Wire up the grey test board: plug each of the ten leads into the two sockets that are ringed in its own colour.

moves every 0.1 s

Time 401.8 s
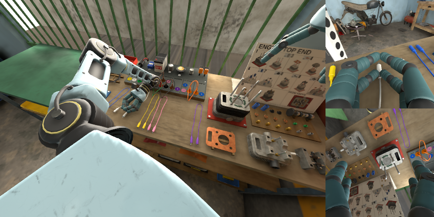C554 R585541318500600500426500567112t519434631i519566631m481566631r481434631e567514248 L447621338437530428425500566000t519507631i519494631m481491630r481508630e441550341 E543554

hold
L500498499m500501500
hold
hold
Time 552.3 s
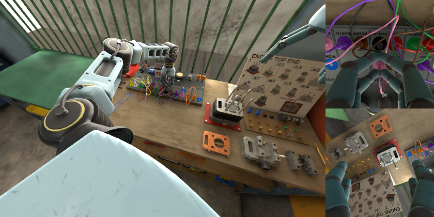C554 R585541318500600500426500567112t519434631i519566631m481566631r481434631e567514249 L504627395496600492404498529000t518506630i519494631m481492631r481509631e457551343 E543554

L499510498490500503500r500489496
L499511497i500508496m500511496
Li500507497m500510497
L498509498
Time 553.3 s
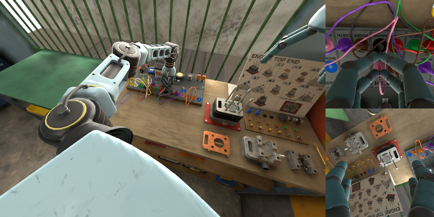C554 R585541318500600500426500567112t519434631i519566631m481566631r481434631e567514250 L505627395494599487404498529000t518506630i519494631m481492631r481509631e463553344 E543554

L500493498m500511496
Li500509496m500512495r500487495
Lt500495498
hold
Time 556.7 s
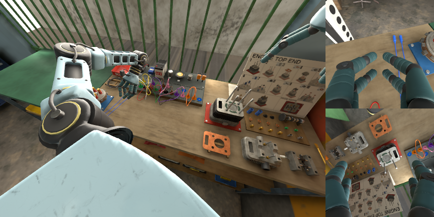C554 R585541318500600500426500567112t519434631i519566631m481566631r481434631e567514248 L441616357458566438417500556009t518513631i519487631m481487631r481513631e424550334 E543554

L444514465493504505500
L444515465493503505500
L448513468494503505500
L456511472495502504500
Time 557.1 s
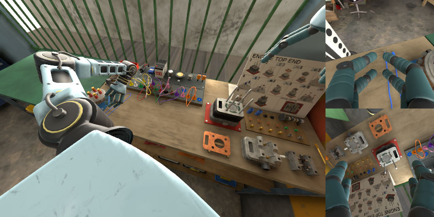C554 R585541318500600500426500567112t519434631i519566631m481566631r481434631e568514248 L424621347453559435419500559009t518513631i519487631m481487631r481513631e412552326 E543554

L468508479497502503500
L482504488
hold
L499499498
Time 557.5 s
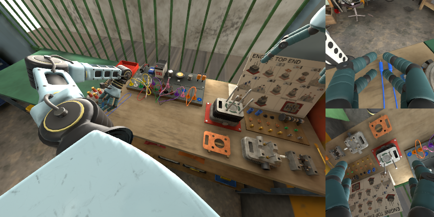C554 R586541318500600500426500567112t519434631i519566631m481566631r481434631e568514248 L416623342450556434420499560009t518513631i519487631m481487631r481513631e408553322 E543554

hold
hold
L498507498497501503500
L496515498493502505500
L495521498491503507500
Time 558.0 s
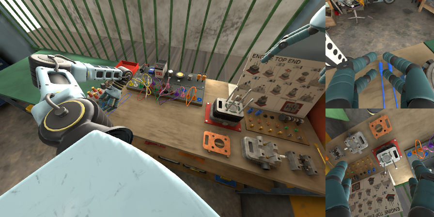C554 R586541318500600500426500567112t519434631i519566631m481566631r481434631e568514249 L415625342448553433421499561009t518513631i519487631m481487631r481513631e411553325 E543554

L495523498490503508500
L496523497488502510500
L498523495486501512500
L499518495487500511500
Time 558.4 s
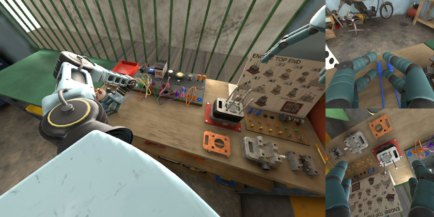C554 R586541318500600500426500567112t519434631i519566631m481566631r481434631e568514248 L414633341441536427422500563009t518513631i519487631m481487631r481513631e423557333 E543554

L501513496490500508500
L501506497494500505500
hold
L500500498
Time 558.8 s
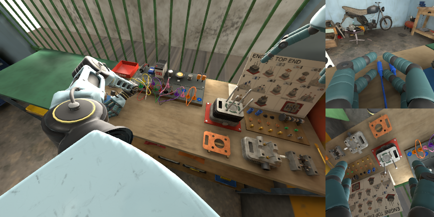C554 R585541318500600500426500567112t519434631i519566631m481566631r481434631e567514248 L414636340439524424422500563009t518513631i519487631m481487631r481513631e431563336 E543554

hold
hold
hold
L500499499
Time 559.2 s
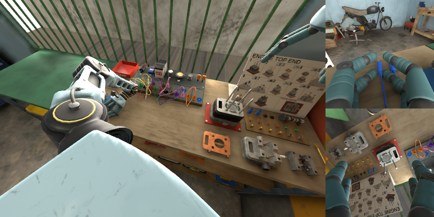C554 R585541318500600500426500567112t519434631i519566631m481566631r481434631e567514248 L414636340439524424422499563009t518513631i519487631m481487631r481513631e431563336 E543554

L500500500t500495500i500505500m500505500r500495500
hold
Lt500495500i500506500m500505500r500495500
Lt500495500i500505500m500501500r500499500
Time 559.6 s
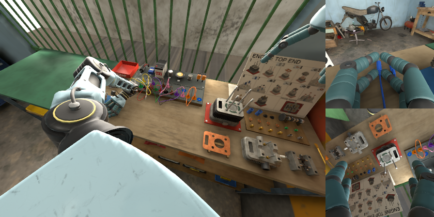C554 R585541318500600500426500567112t519434631i519566631m481566631r481434631e567514248 L414636340439524424422500563000t518508631i519492631m481490632r481510632e431563336 E543554

Lt500498499i500504498m500504498r500496498
L500501498t500496498i500508496m500509496r500491496
L500502498t500499499i500504498m500505498r500495498
Lt500496498i500506497m500508497r500492497
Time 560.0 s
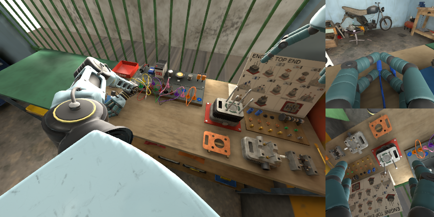C554 R585541318500600500426500567112t519434631i519566631m481566631r481434631e567514248 L414636340439524424422499563000t518507631i519494631m481491631r481509631e431563336 E543554

L500502499t500493497i500511495m500513495r500487495
Lt500492496i500512494m500514494r500486494
L500502499i500512494r500486494
hold
Lt500493497
